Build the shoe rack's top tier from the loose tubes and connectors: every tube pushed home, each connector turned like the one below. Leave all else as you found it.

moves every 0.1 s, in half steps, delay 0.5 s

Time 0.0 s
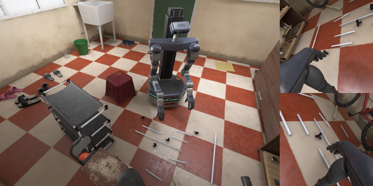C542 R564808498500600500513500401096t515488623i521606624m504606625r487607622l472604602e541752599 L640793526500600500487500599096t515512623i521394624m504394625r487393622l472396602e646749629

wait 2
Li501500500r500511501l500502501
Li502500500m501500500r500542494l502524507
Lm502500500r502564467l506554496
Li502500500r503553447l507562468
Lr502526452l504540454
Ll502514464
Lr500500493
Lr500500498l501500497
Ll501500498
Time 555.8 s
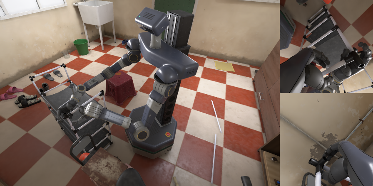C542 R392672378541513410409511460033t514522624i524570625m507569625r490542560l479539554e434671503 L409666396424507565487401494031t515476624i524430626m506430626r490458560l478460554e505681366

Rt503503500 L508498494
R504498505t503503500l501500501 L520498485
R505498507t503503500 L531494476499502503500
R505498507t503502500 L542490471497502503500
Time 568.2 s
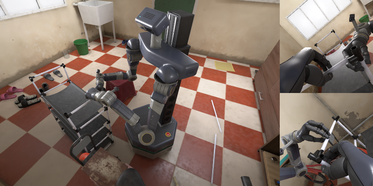C542 R439674437577502437437499422007t515537623i523558625m505559626r490543556l478542551e482692525 L424665418462588530570548447007t517466624i524444626m507443625r490457556l478458551e514680359

L497500488
hold
L496500491
Ri498487495m500482491
hold
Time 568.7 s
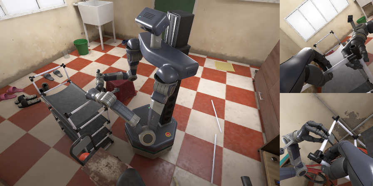C542 R439674437578502437437499422007t515537623i523558625m505559626r490543556l478542551e483692525 L425665417463588530568548445008t517466624i524444626m506443625r490457556l478458551e515680358

Lt496484494i497512495
R503498503 L497500493
R503498501t502518493m496484492 L499500494
R504498498 L500500496
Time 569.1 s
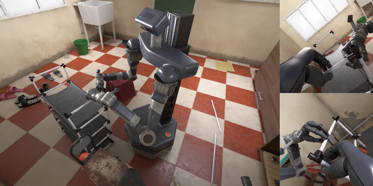C542 R439674437577502437437499422007t515537623i523558625m505559626r490543556l478542551e483692525 L425665417463588530568548445007t517466624i524443626m506443625r490457556l478458551e515680358

R504498498t502517494i498489496 L499500498t496483493m500506497
R502498499 L500500500t497482493i497513495
R502498499
R502498499 L502500499t498480493
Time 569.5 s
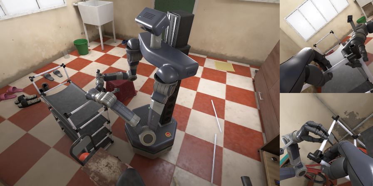C542 R438675437578503437437499422007t516537623i523558625m510558626r490543556l478542551e482692525 L425665417463588530568548445007t517466624i524444626m506443625r490457556l478458551e515680358

Ri499491497 Lm499507497
Rt502517494i499492497m496486493
hold
Rt502516494
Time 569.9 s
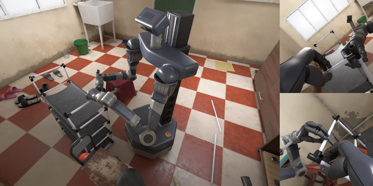C542 R438675436578503437437499422007t515535624i523557625m509557625r490543556l478542551e482692525 L425665417463588530569548445007t515466624i524444626m507443625r490457556l478458551e515681358

L498500501t498481493m500506497
Rt503518494m501486493 L496500502
Rt504520493i499491497 L496500500
Rt504521492m501485492 L496500500
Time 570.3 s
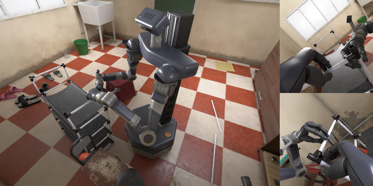C542 R438674436578503437437499422007t515535624i523557625m506557625r490543556l478542551e481692525 L426665417463588530569548445007t515466624i524444626m506443625r490457556l478458551e515681358

Rt503520492i498491496m499485492 Lt498482493i498512495m499506498
Rt502519493
Rt502518494i498492497
L500498500
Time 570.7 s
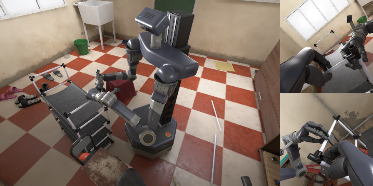C542 R438674436578502437437499422007t515535624i523557625m505557625r490543556l478542551e481692525 L425665417463588530569548445007t515466624i524444626m506443625r490457556l478458551e515680358

Rt503518493i499491497 L502500499
hold
L502502499
hold
